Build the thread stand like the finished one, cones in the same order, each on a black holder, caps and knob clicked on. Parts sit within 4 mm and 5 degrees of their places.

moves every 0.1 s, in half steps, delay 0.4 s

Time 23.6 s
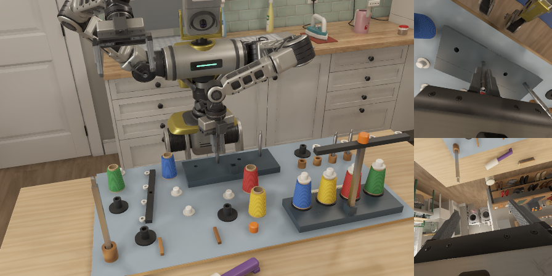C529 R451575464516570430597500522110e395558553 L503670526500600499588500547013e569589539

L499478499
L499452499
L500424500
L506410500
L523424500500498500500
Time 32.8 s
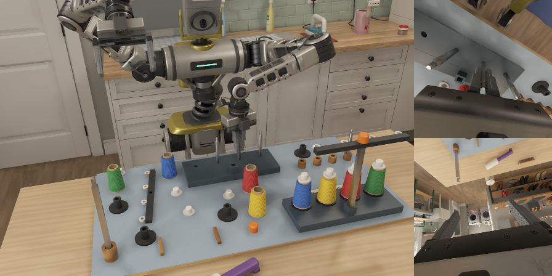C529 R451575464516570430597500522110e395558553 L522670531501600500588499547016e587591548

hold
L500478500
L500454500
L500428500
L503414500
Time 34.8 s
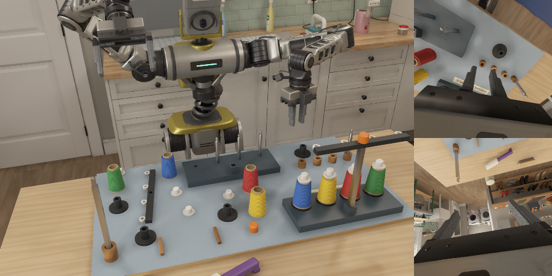C529 R451575464516570430597500522110e395558553 L573650533500600500588500547030e616595588

L600504504
L595504504
L583504502
L559502503
L535500501
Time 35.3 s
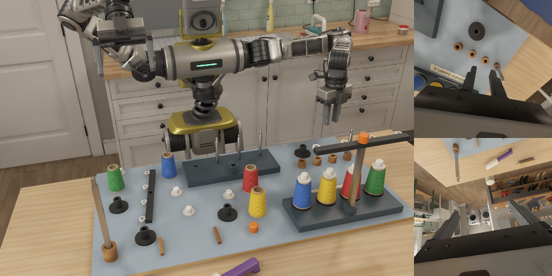C529 R451575464516570430597500522110e395558553 L601651535500600500588500547030e620602603

L517500500
hold
hold
hold
hold
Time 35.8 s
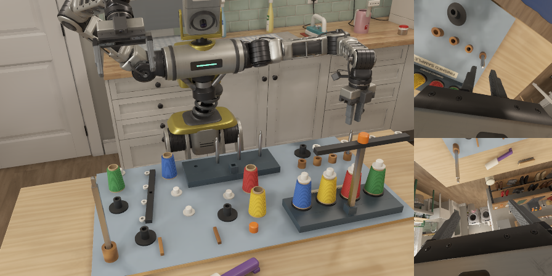C529 R451575464516570430597500522110e395558553 L618652536500600500588500547030e621605607

L499516499500500500506
L499536499
L499556499
L499568499
L499564499
L499550499
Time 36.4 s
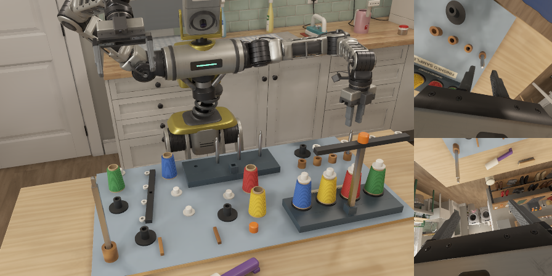C529 R451575464516570430597500522110e395558553 L619654535500600500588500547036e621605607

L500534500
L500522500
L500512500
hold
hold
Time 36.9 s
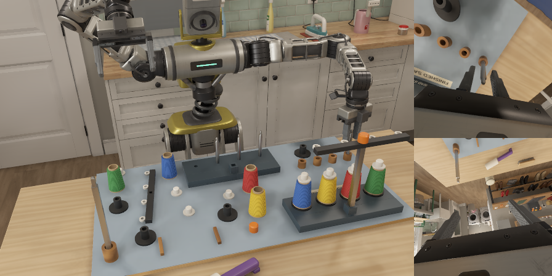C529 R451575464516570430597500522110e395558553 L618670535500600500588500547036e621608607

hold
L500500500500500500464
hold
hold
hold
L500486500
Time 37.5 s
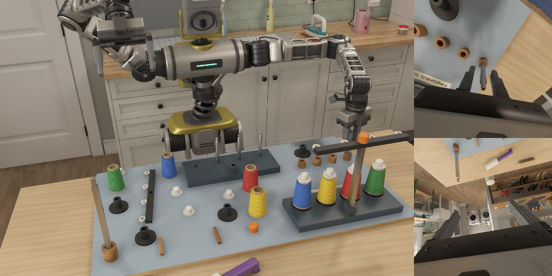C529 R451575464516570430597500522110e395558553 L618672535500600500588500547036e621608606

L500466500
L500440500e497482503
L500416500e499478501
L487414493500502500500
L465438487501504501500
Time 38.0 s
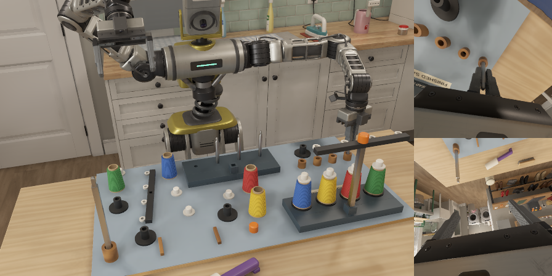C529 R451575464516570430597500522110e395558553 L618670535500600500588500547011e621608607

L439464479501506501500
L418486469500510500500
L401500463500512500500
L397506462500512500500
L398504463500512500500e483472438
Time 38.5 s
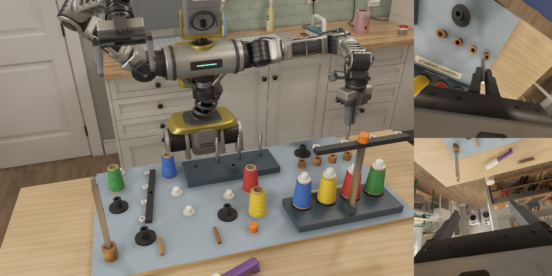C529 R451575464516570430597500522110e395558553 L613651533500600500589500545011e620603605

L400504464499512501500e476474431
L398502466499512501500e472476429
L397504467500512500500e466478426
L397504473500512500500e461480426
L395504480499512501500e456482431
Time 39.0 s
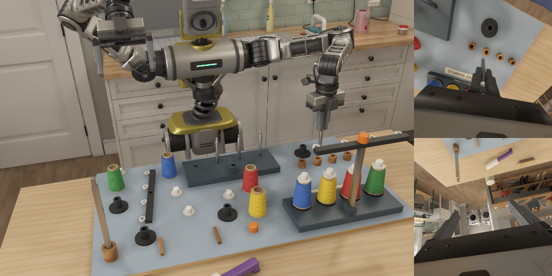C529 R451575464516570430598500522110e395558553 L586651523501600500594499535010e617597590

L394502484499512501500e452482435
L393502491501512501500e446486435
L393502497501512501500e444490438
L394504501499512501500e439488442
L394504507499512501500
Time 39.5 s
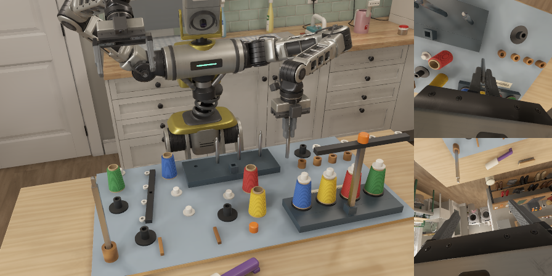C529 R451575464516570430598500522110e395557553 L557652515501600500597499524010e607591570

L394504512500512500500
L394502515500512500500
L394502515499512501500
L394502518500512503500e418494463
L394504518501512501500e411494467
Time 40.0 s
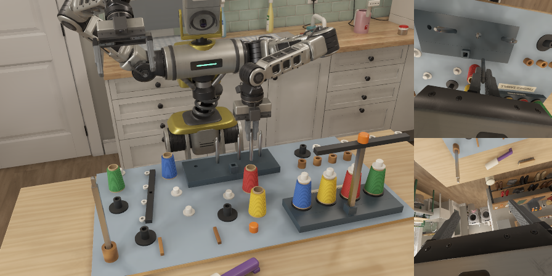C529 R451575464516570430597500522110e395557553 L528653515501600500599499513010e591587552

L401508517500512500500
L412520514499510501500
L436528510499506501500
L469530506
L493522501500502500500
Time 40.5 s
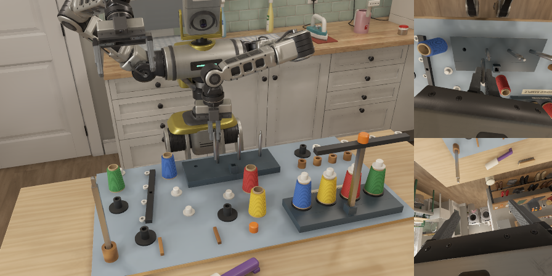C529 R451575464516570430598500522110e395558553 L498654520500600501600500501010e568586541

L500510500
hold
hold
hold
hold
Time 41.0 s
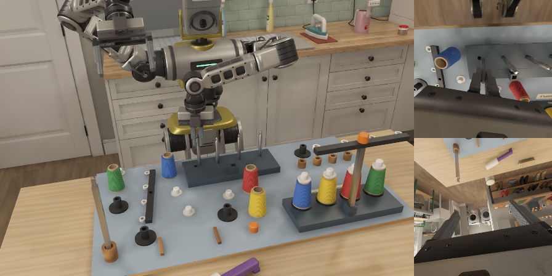C529 R451575464516570430597500522110e395558553 L487661522500600500600500497010e555589536

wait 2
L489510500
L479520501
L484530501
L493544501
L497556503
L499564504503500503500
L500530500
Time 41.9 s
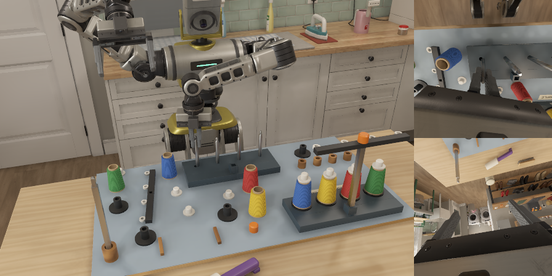C529 R451575464516570430597500522110e395558553 L485662522501600500600499497010e553590536

hold
hold
hold
L503506500
L504490501
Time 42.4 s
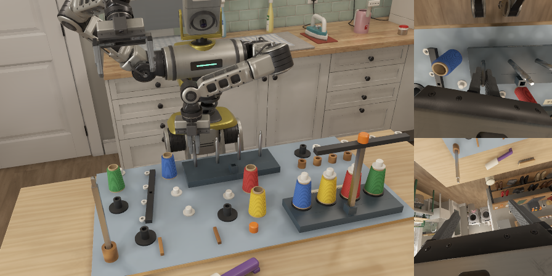C529 R451575464516569430597500522110e395558553 L483668522500600499600500497011e551594535

L507472501
L510460501
L514468500
L516482499e511484506
L510492499e510488504
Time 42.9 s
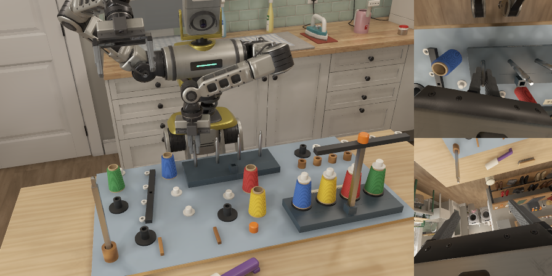C529 R451575463516570430597500522110e395558553 L484668522500600499600500497011e552593535

hold
hold
L500500500
hold
hold
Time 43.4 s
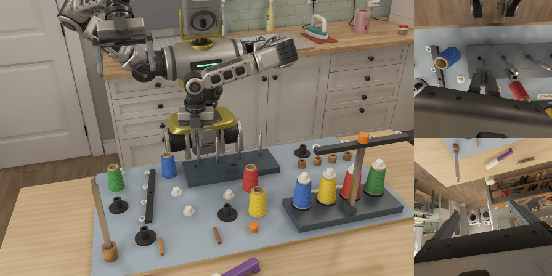C529 R451575464516570430597500522110e395557553 L487661522500600500600500497011e555589536

hold
L492504500497500500500
L483508500493500499500
L486518500493500499500
L492526500494500500500
L496530501
L497532500
L499542499
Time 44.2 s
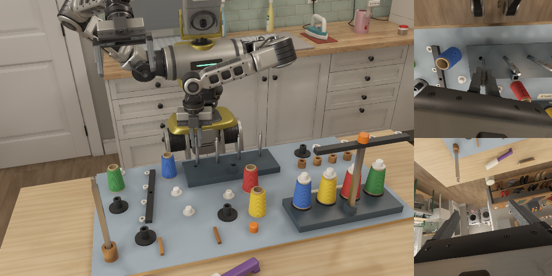C529 R451575464516570430597500522110e395557553 L485662522501600497600499497011e553589536

L501546499
L500536500
hold
hold
hold
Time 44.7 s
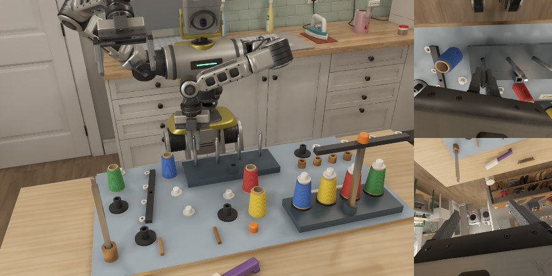C529 R451574464516569430597500522110e395557553 L484665522502600494600498497012e551590536

L500516500
L503500500
L506482500504500501500
L510466499504500501500
L514472500507500501500
L514486500507500501500
